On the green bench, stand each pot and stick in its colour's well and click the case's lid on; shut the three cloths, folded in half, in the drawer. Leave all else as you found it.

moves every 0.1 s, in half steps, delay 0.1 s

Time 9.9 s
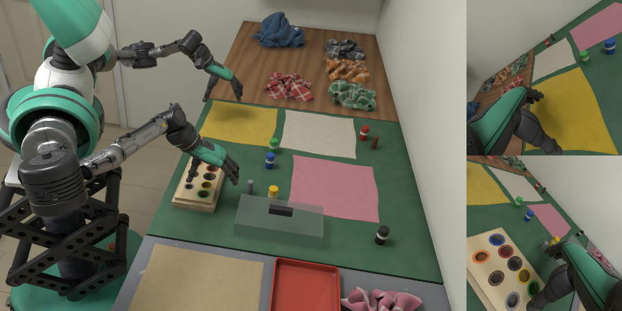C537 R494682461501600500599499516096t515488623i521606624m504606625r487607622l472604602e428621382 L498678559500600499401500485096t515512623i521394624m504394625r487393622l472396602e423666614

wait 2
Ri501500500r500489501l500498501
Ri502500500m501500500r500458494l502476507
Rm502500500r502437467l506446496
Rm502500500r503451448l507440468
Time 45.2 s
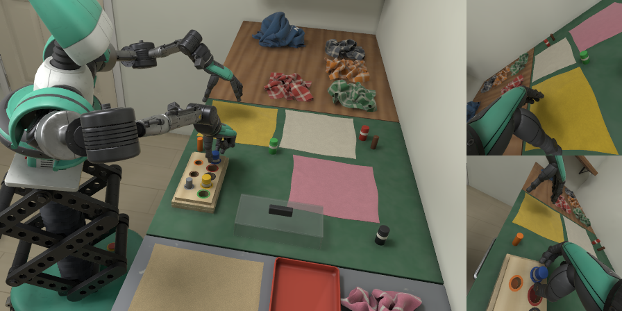C537 R495687494499600500550501586039t515520624i524573625m506574626r490540566l479539559e449609402 L498678559500600499401500485096t515512623i521394624m504394625r487393622l472396602e423666614

R500486500
R500474500
R498464502
R492462513500494500500
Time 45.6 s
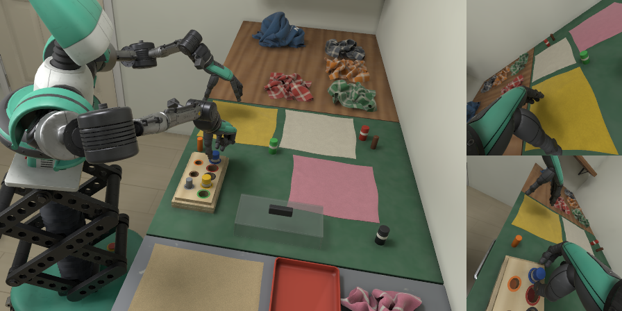C537 R495683494500600500550500586038t515520624i524573625m506573625r490540566l479539559e448609402 L498678559500600499401500485096t515512623i521394624m504394625r487393622l472396602e423666614

R485466526500486498500
R477478542500478498500
R471490553500474500500
R469496557502472500500
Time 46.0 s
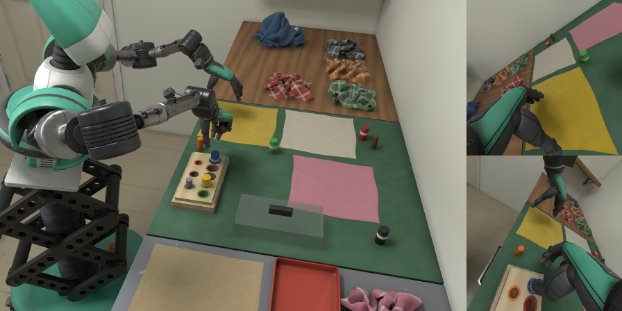C537 R491677502500600499538500593038t515520624i524573625m506573625r490540566l479539559e450607405 L498678559500600500401500485096t515512623i521394624m504394625r487393622l472396602e423666614

R469498557502472500500
R471504553502474500500
R474512547500478500500
R482518534500488500500
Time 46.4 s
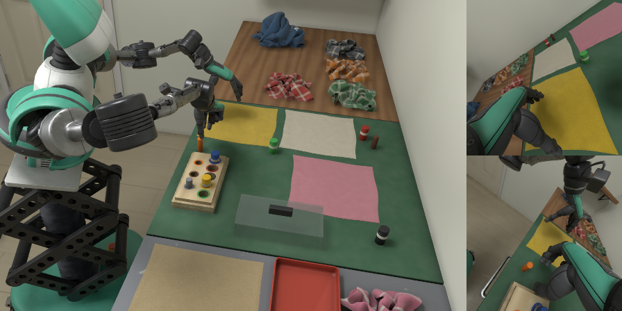C537 R486677512500600500522500598038t515520624i524573625m506573625r490540566l479539559e455607411 L498678559500600500401500485096t515512623i521394624m504394625r487393622l472396602e423666614

R487520523e516510516
R490518513e513516506
R495512507e510516501
hold
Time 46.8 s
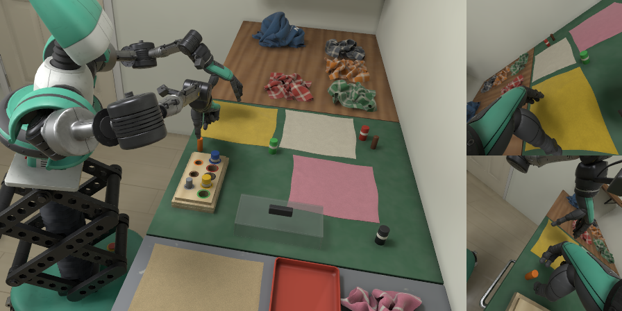C537 R483681517500600500518500598038t515520624i524573625m506573625r490540566l479539559e459610415 L498677559500600500401500485096t515512623i521394624m504394625r487393622l472396602e423666614

R500502500
hold
R498500500
Rt500503500i500498500m500497500
R500502500i499499500m500498500
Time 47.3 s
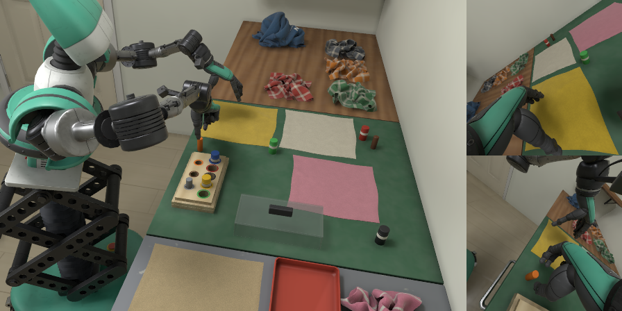C537 R483682517500600500519500598038t515520624i524573625m506573625r490540566l479539559e459610415 L498678559500600499401500485096t515512623i521394624m504394625r487393622l472396602e423666614

R500506500t501508499i499497500m500496499r500500498l500501499
R500512500t500501500i500499500m500499500r500500501l500501501
R498516500t500505499i500497500m500497499r500500499l501500500
R498520502t500497500i500499500m500501500r500500501l500500501
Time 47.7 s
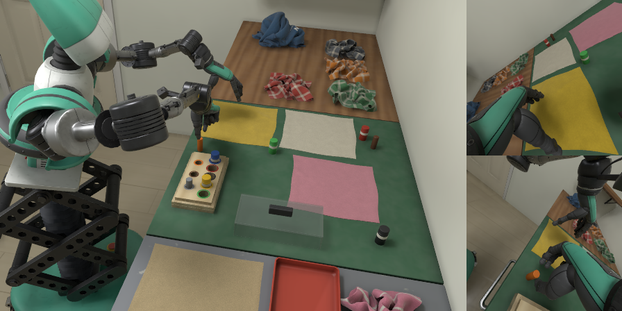C537 R483683517500600500519500598029t515526624i523571625m506570625r490540565l478539559e459610415 L498678559500600499401500485096t515512623i521394624m504394625r487393622l472396602e423666614

R498524502500498500500
R498524502
R500520500
R500514500
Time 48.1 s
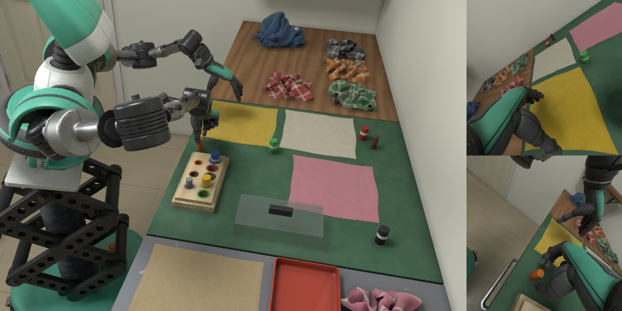C537 R483689517500600500518500598032t515523624i523570625m506571625r490540566l478539560e461612417 L498678559500600499401500485096t515512623i521394624m504394625r487393622l472396602e423666614

R500508500
hold
hold
hold
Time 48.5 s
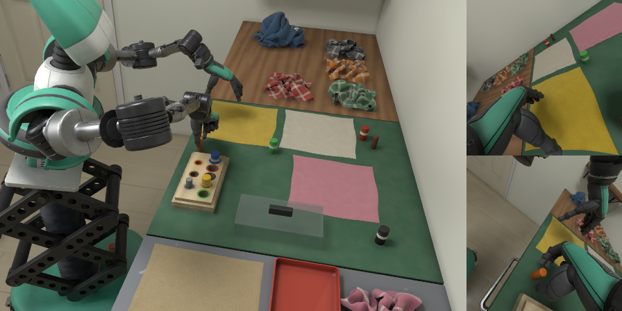C537 R483690517500600500518500598032t515523624i523570625m506571625r490540566l478539560e461612417 L498678559500600499401500485096t515512623i521394624m504394625r487393622l472396602e423666614

Rt500504500i500496500m500496500
R500500500
Ri500496500m500496500
Rt500503500i500496500m500496500
Rt500503500i500496500m500496500
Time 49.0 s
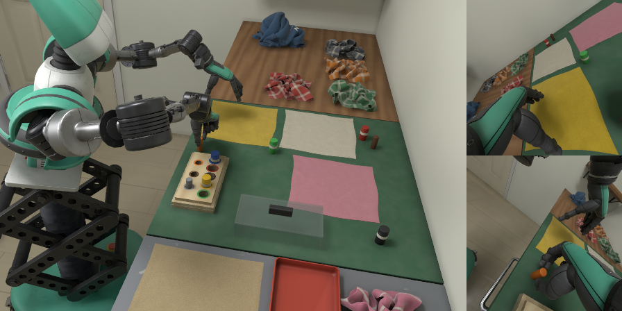C537 R483690517500600500518500598024t515527624i523565625m506566625r490540566l478539560e461612417 L498678559500600499401500485096t515512623i521394624m504394625r487393622l472396602e423666614

Ri500496500m500496500
Rt499503500i500495500m500496500
Rt499503500i500495500m500496500
Rt500503500i500495500m500495500
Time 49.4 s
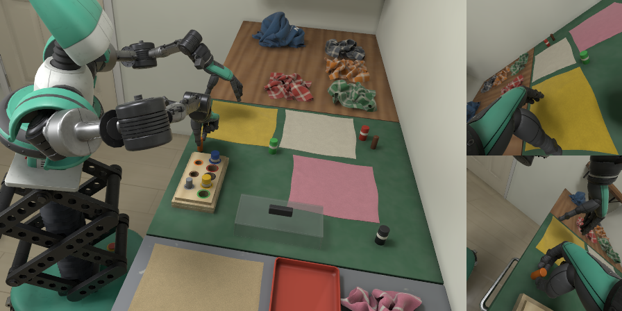C537 R483690517500600500518500598015t515530624i523560625m506561625r490540566l478539560e461612417 L498678559500600499401500485096t515512623i521394624m504394625r487393622l472396602e423666614

Rt500499500m500495500
Rt500501500i500499500m499500500
Rt501507498i500498499m500499499r500500499l501500499
Rt501514496i499496498m500497498r500500497l501500497
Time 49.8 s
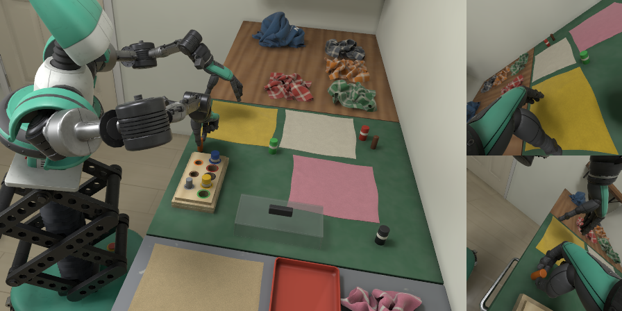C537 R483690517500600500518500598013t515530624i524557626m506558625r490540566l478539560e461612417 L498678559500600499401500485096t515512623i521394624m504394625r487393622l472396602e423666614

Rt501515495i499493497m500494497
Rt501513496r500500497l501500497
Ri498492497r500500497
Rr500500497l500500498
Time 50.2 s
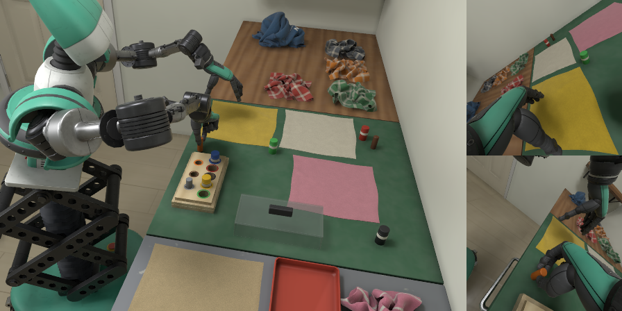C537 R483690517500600500518500598010t515533623i524557625m506558625r490540562l479539556e461612417 L498678559500600499401500485096t515512623i521394624m504394625r487393622l472396602e423666614

Ri498493498r500500497l500500498
hold
R498496500r500501497l500501498
R498490500
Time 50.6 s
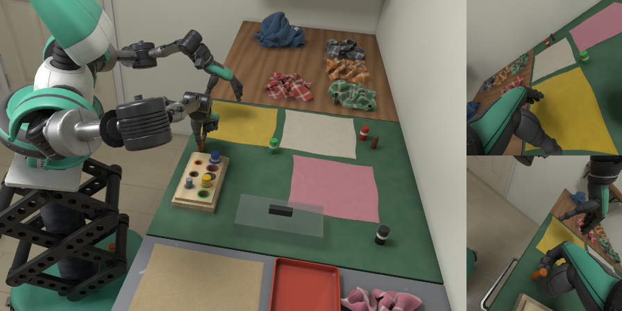C537 R483690517500600500518500598010t515533624i524557625m506558625r491540559l479539554e461612417 L498678559500600499401500485096t515512623i521394624m504394625r487393622l472396602e423666614

R500476500
R500462500r499501499l500501499
R501452492
R501450476
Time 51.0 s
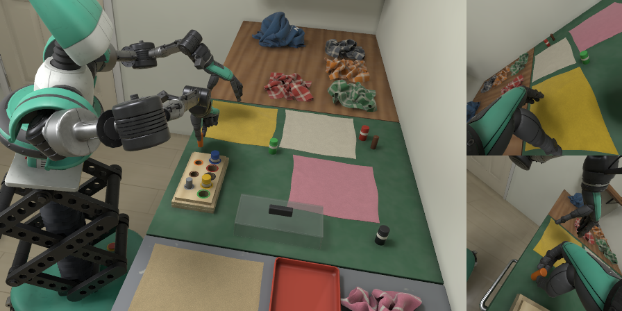C537 R483685517500600500518500598010t515533624i524557626m506558625r490541557l478541552e460611416 L498678559500600499401500485096t515512623i521394624m504394625r487393622l472396602e423666614

R500458452r500501499l500501499
R501478428
R501494411500500502500
R501500407
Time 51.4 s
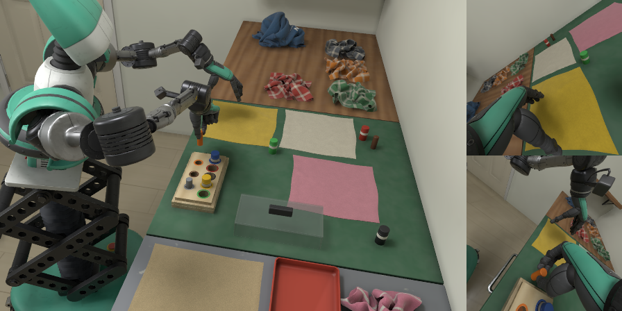C537 R483678506501600500518500598010t515533624i524557626m506558625r490542556l478542551e454612406 L498678559500600499401500485096t515512623i521394624m504394625r487393622l472396602e423666614

R501504424
R500512450
R499516474
R499514492
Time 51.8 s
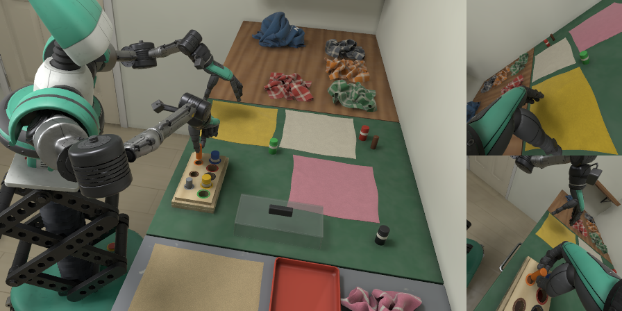C537 R483679492500600500518500598010t515533624i524557626m506558625r490542556l478542551e445619393 L498677559500600499401500485096t515512623i521394624m504394625r487393622l472396602e423666614

R500508498
hold
R500500500
hold
hold
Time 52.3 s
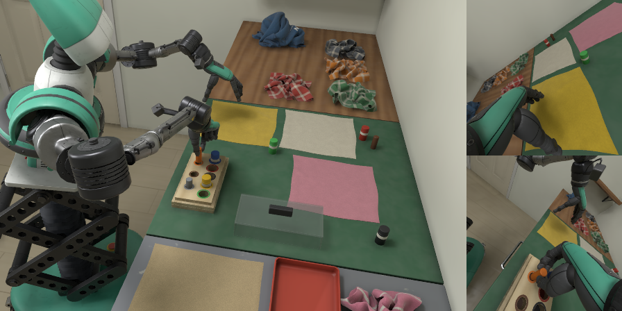C537 R483681491500600500518500598010t515533624i524557626m506558625r490542556l478542551e445620393 L498678559500600499401500485096t515512623i521394624m504394625r487393622l472396602e423666614

R500502500
R500504500
R498506500
R498510502
R498512500
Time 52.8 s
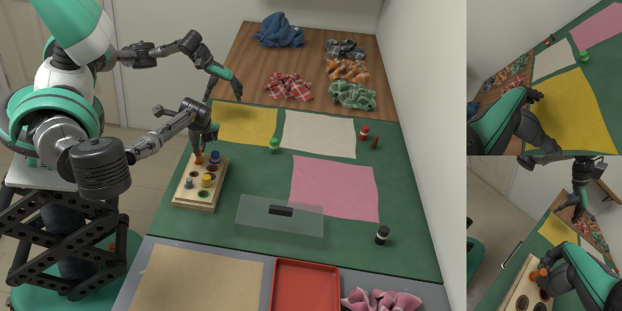C537 R483683491500600500518500598010t515533624i524557626m506558625r490542556l478542551e445621393 L498678559500600499401500485096t515512623i521394624m504394625r487393622l472396602e423666614

R500512500
R500512500
R500512500
R500512500
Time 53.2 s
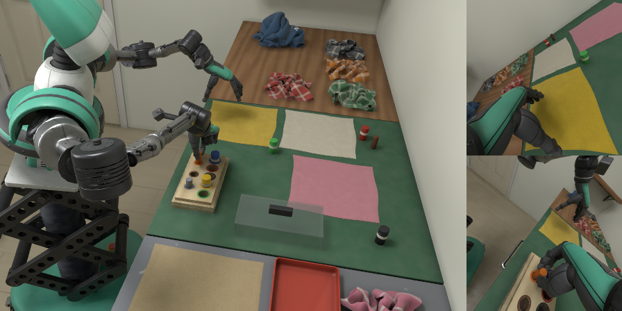C537 R483685491500600500518500598010t515533624i524557626m506558625r490542556l478542551e446621393 L498678559500600499401500485096t515512623i521394624m504394625r487393622l472396602e423666614

R500512500
R500508500
R500504500
R500502500
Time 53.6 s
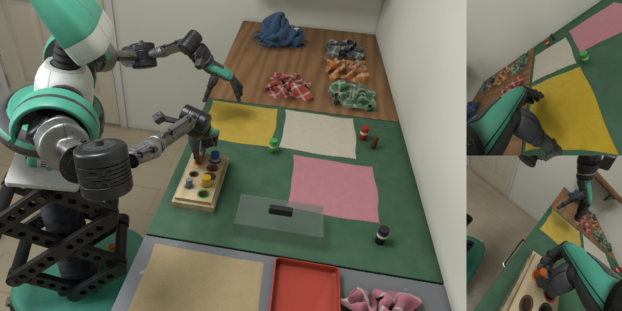C537 R483687491500600500518500598010t515533624i524557626m506558625r490542556l478542551e446622393 L498678559500600499401500485096t515512623i521394624m504394625r487393622l472396602e423666614

hold
hold
hold
Rt500506499i499496499m500497499
Rt499500500i500499500m500499500
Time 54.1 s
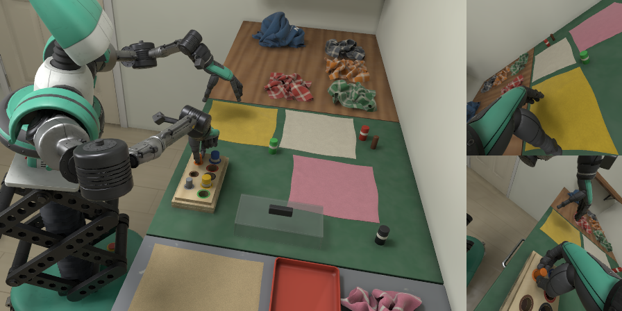C537 R483687491500600500518500598010t515532624i523557626m506558625r490542556l478542551e446622393 L498678559500600499401500485096t515512623i521394624m504394625r487393622l472396602e423666614

Rt500499500i500501500m500501500
Rt500499500i500502500m500502500
Rt500499500i500503500m500503500
Rt500498500i500503500m500503500
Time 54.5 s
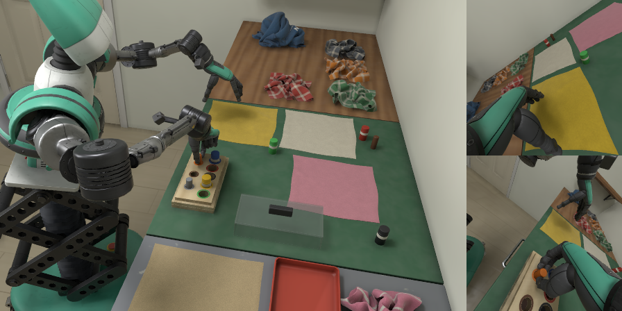C537 R483687491500600500518500598014t514530624i524559626m506560625r490542556l478542551e446622393 L498678559500600499401500485096t515512623i521394624m504394625r487393622l472396602e423666614

Rt501492500i500511500m500510500r500500503l501498502
Rt501492500i500511500m500510500r500499504l500499503
Rt500495500r500497504l501498506
Rt500498500r500499505l500499504
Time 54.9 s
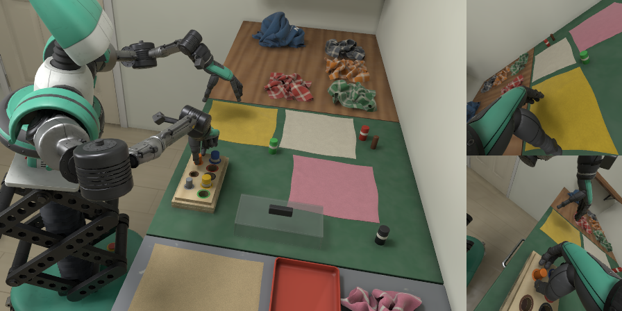C537 R483687491500600500518500598032t515523624i524570626m506570625r490542559l478541554e446622393 L498678559500600499401500485096t515512623i521394624m504394625r487393622l472396602e423666614

Rr500499505
Rr500501503l500500502
Rr500500502
Rr500500502
Rl501500501
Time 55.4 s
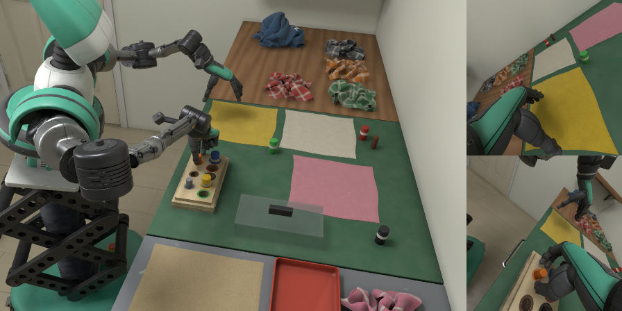C537 R483687491500600500518500598034t515522624i524572626m506571625r490540565l478540558e446622393 L498678559500600499401500485096t515512623i521394624m504394625r487393622l472396602e423666614

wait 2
R498494500t500494500i500506499m500506500l500500501
R498486500t500493500m500507500
R500472500i500505500
R502460498
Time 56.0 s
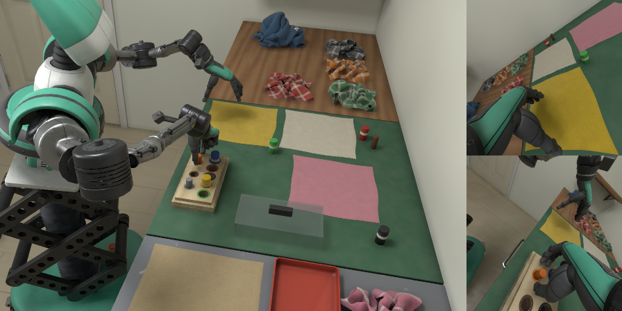C537 R483686491500600500518500598045t515517624i524577625m506577625r490540566l479539560e446621393 L498678559500600499401500485096t515512623i521394624m504394625r487393622l472396602e423666614

R504452497
R513450492500502500500
R531460480500512500500
R548474468500522500500
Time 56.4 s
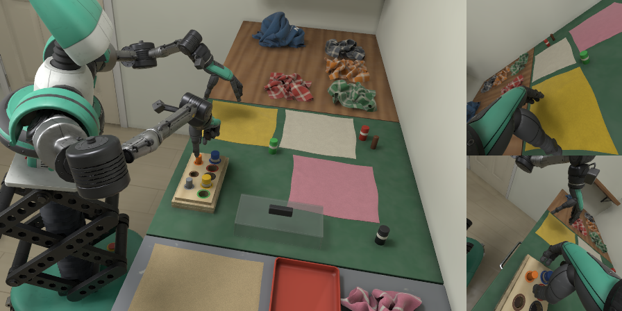C537 R484677490500600500519500598048t515515624i524578625m506578625r490540566l479539560e444619392 L498678559500600499401500485096t515512623i521394624m504394625r487393622l472396602e423666614

R562486457500528500500
R568494452500530500500
R572498452500530500500
R572500452500530500500e500512496
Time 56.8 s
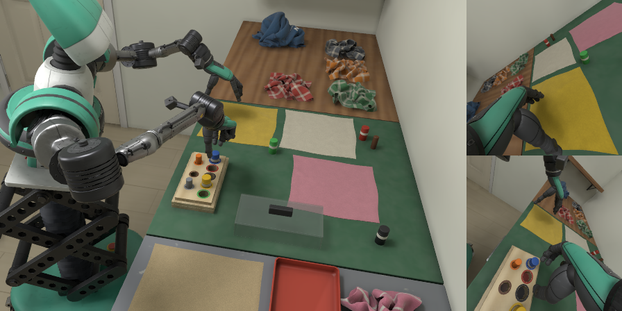C537 R498673481499600501539500592048t515515624i524578625m506578625r490540566l479539560e442620390 L498678559500600499401500485096t515512623i521394624m504394625r487393622l472396602e423666614

R572500452498530500500e502508498
R573500450498530498500
R573498450498530498500
R571498450500530500500
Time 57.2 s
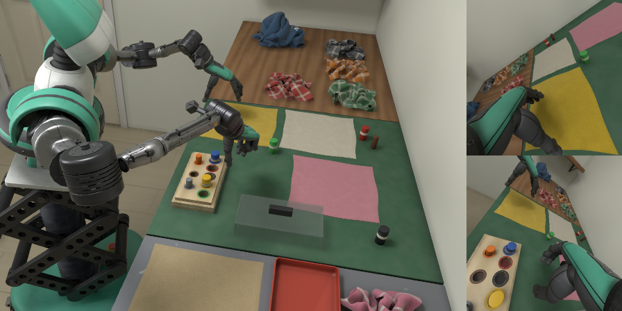C537 R512673472499600500555500583048t515515624i524578625m506578625r490540566l479539560e442621390 L498678559500600500401500485096t515512623i521394624m504394625r487393622l472396602e423666614

R572498452500530500500
R572498452500530498500
R572498452498530498500
R572498452498530498500
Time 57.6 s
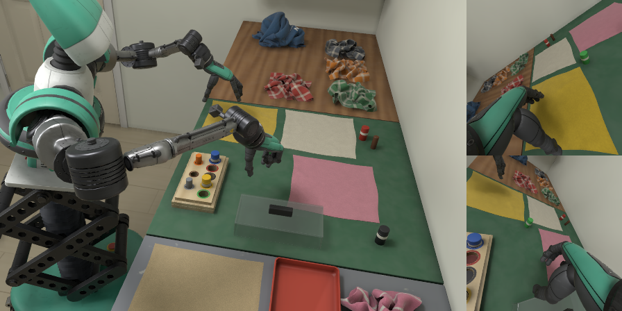C537 R527673462499600501572500569048t515515624i524578625m506578625r490540566l479539560e444620392 L498678559500600500401500485096t515512623i521394624m504394625r487393622l472396602e423666614

R572498452498530500500
R573500450500530500500
R573500450500530498500
R571500450498530498500
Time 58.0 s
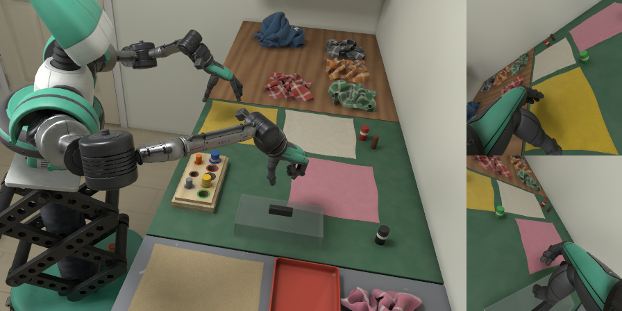C537 R542673451499600501585500552048t515515624i524578625m506578625r490540566l479539560e449618397 L498678559500600500401500485096t515512623i521394624m504394625r487393622l472396602e423666614

R568502454498530498500
R568506456500530500500
R564514457500530500500
R559518459498530498500
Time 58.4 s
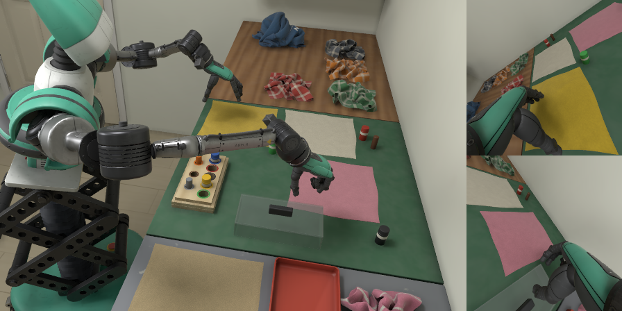C537 R556674441500600501595500532048t515515624i524578625m506578625r490540566l479539560e455618404 L498678559500600500401500485096t515512623i521394624m504394625r487393622l472396602e423666614

R551518464498528498500
R544516469498524498500
R531512478500518500500
R520508486500510500500
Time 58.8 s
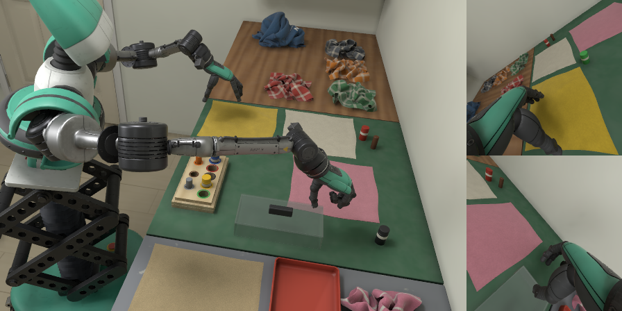C537 R568678433500600500599500511048t515515624i524578625m506578625r490540566l479539560e463622412 L498678559500600500401500485096t515512623i521394624m504394625r487393622l472396602e423666614

hold
R502500498
hold
hold
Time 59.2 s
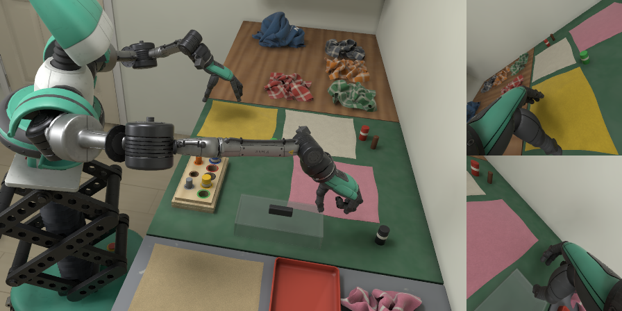C537 R570678432500600501600500509048t515515624i524578625m506578625r490540566l479539560e463622413 L498678559500600500401500485096t515512623i521394624m504394625r487393622l472396602e423666614

hold
B504499500
B510496500
R502502498500502500500 B518493500
R504506498 B524491500
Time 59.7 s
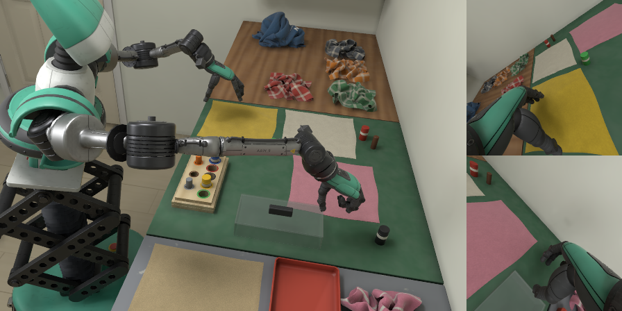C537 R572677431500600500600500509048t515515624i524578625m506578625r490540566l479539560e465622413 L500677559500600499401500485096t515512623i521394624m504394625r487393622l472396602e425666614

R504504498500500500500 B530490500
B533489500
B534488501
B533488501
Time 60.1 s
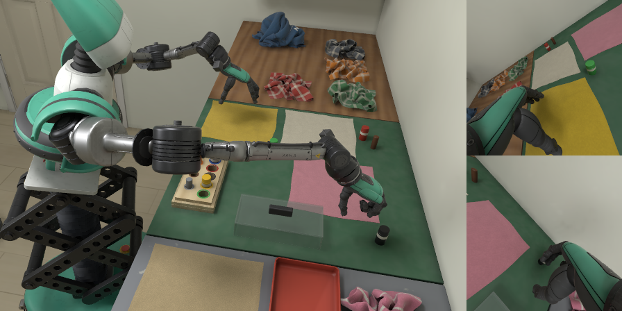C537 R588678429500600500600500508048t515515624i524578625m506578625r490540566l479539560e481622410 L516678556500600499401500485096t515512623i521394624m504394625r487393622l472396602e441666611

B531488500
B527490500
B522492500
B515495500
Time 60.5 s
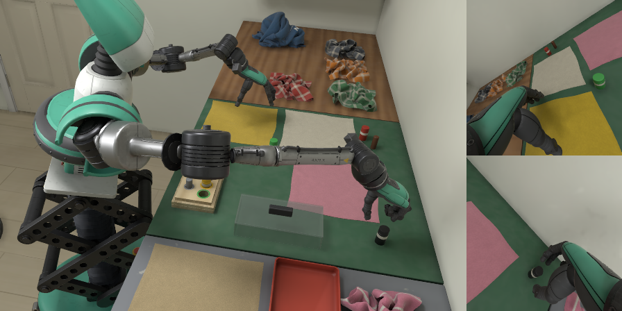C537 R599679426500600500600500508048t515515624i524578625m506578625r490540566l479539560e491622408 L527678554500600500401500485096t515512623i521394624m504394625r487393622l472396602e450666609

B507497500
hold
hold
hold
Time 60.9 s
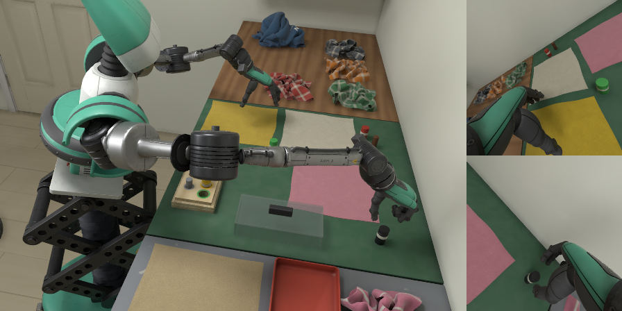C537 R602678426500600500600500508048t515515624i524578625m506578625r490540566l479539560e495622407 L530678553500600500401500484096t515512623i521394624m504394625r487393622l472396602e455666608

hold
hold
hold
hold
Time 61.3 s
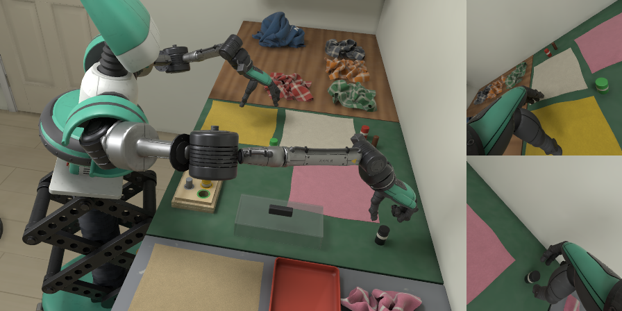C537 R602678426500600500600500508048t515515624i524578625m506578625r490540566l479539560e495622407 L530678553500600499401500485096t515512623i521394624m504394625r487393622l472396602e454666608

R498500500t500502500i500499500m500499500
R500506500
R502514498t501506500i500497500m500497500r500500499l500500499
R502518496t500502500m500498500l500499500
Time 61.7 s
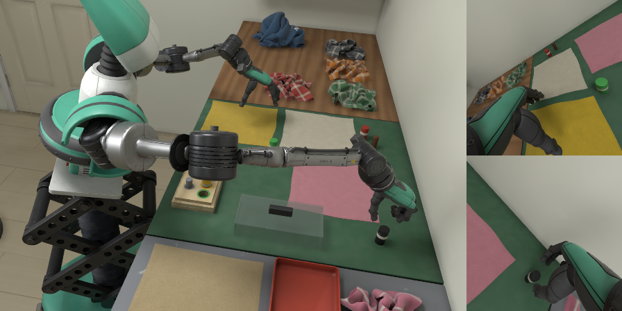C537 R602679426500600500600500508045t515517624i524577625m506577625r490540566l479539560e495622407 L530678553500600499401500485096t515512623i521394624m504394625r487393622l472396602e454666608

R502520496t500502500
R500524496t500507499i500496499m500496499r500500498l501500499
R502526498t500501500i500499500m500499500r500500501l501500500
R502526496t500505500i500497500m500497500r500500499l500500499
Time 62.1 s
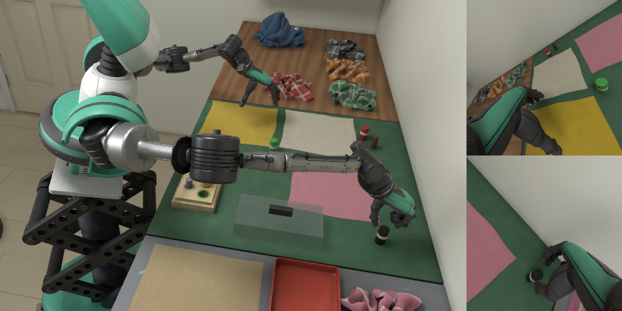C537 R603685425500600500600500508035t515523624i524573625m506574625r490540565l479539559e496625408 L530678553500600499401500485096t515512623i521394624m504394625r487393622l472396602e454666608

R502522496t500497501i500501501m500501501r500500501l500500501
R500520496i500501500
R502514498m500501500
R502508500t500498500
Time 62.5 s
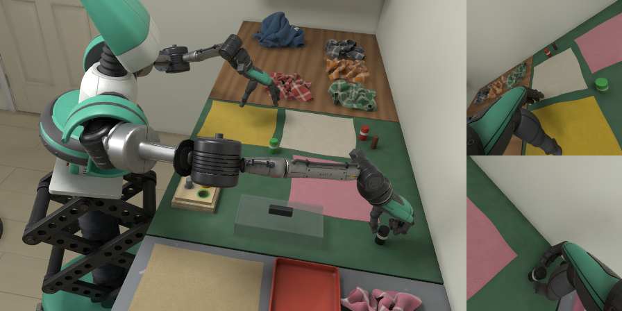C537 R603689424500600500600500509038t515521625i524574626m506574626r490540566l479539560e497627408 L530678553500600500401500485096t515512623i521394624m504394625r487393622l472396602e454666608

R500504500
hold
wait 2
Rt500506500i500495500m500495500
hold
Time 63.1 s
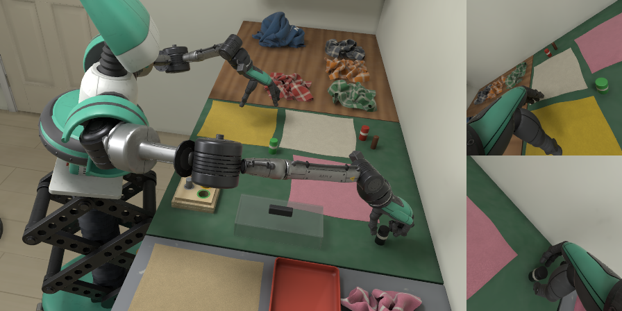C537 R603690424500600500600500509039t515519625i524574625m506574625r490540566l479539560e497627408 L530678553500600500401500485096t515512623i521394624m504394625r487393622l472396602e454666608

Rt500505500i500495500m500495500
Rt500505500i500495500m500495500
Rt500504500i500495500m500495500
Rt500505500i500495500m500495500
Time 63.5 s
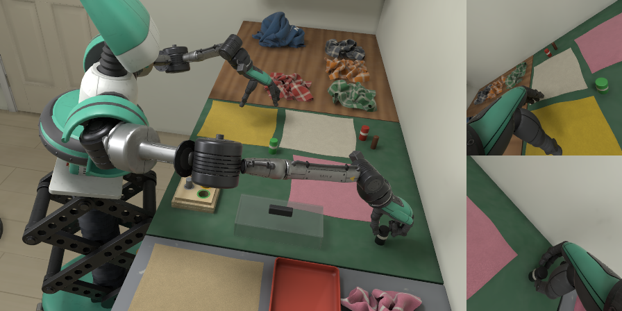C537 R603690424500600500600500509026t515526625i524568625m506568625r490540566l479539560e497627408 L530678553500600499401500485096t515512623i521394624m504394625r487393622l472396602e454666608

Rt500505500i500495500m500495500
Rt500499500i500500499m500495500
Rt500504499i499498499m500499499
Rt501510497i499496499m500498498r500500498l500500498
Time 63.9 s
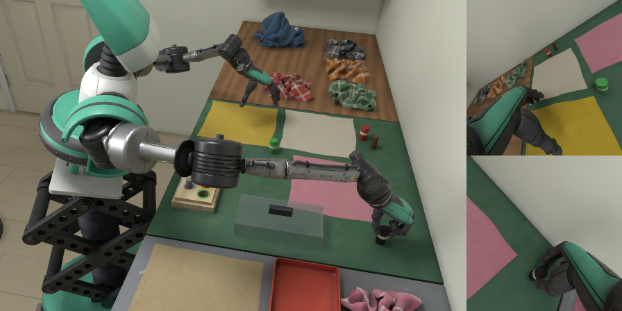C537 R603690424500600500600500508021t515527625i524564625m506562626r490540566l479539560e497627408 L530678553500600499401500485096t515512623i521394624m504394625r487393622l472396602e454666608

Rt501513496i499495499m500497498r500500497l501500497
Rt501511497i499494499r500500497
Rr500500497l501501497
Ri499493498m500495498r500500497
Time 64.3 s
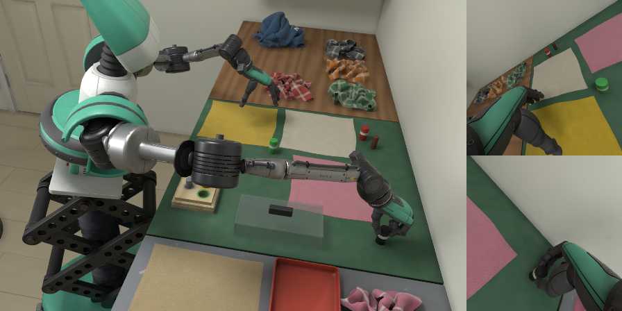C537 R603690424500600500600500509018t515530624i524564626m506563625r490540563l479539557e497627408 L530678553500600499401500485096t515512623i521394624m504394625r487393622l472396602e454666608

Rr500500497l500500498
Rr500500497l500500498
Rt500511497l500500498
Rr500501497l500501498
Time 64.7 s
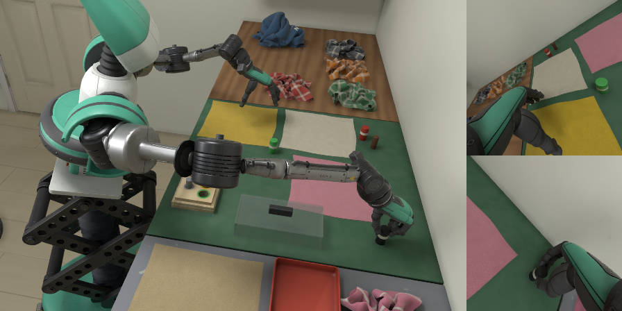C537 R603690424500600500600500509018t515530624i524564625m507563625r490540559l479540554e497627408 L530678553500600499401500485096t515512623i521394624m504394625r487393622l472396602e454666608

Rl500501498 Li501500500r500508501l500501501
Rt501511497 Li502500500m501500500r500538496l502520507
Rr499501499l500501499 Li502500500m502500500r502562471l505552498
Lr502552450l507561471
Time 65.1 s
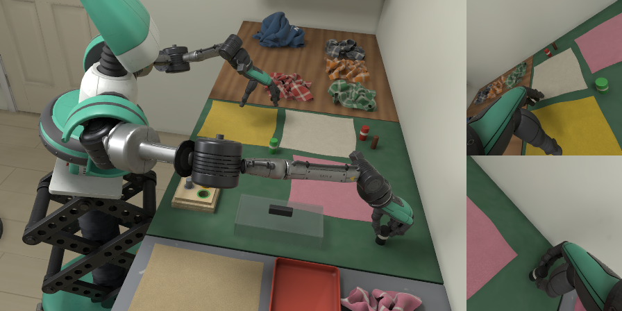C537 R603690424500600500600500509018t515530624i524564625m507563625r490541557l479541552e497627408 L530678553500600499401500485096t515512623i523395624m505394625r487422620l473410608e454666608

Lr503524452l505539452
Rr500502499 Ll502512465
Ll500499484
hold
